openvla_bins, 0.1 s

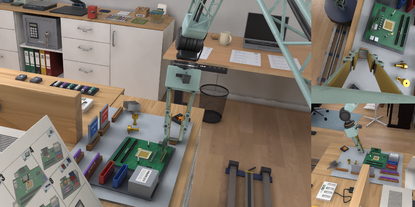R 70 107 1222, -15 98 11, -98 -15 8, 34. Base. Camera 682, 7 -89 -45

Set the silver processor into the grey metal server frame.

128 129 128 128 128 128 50 128 128 128
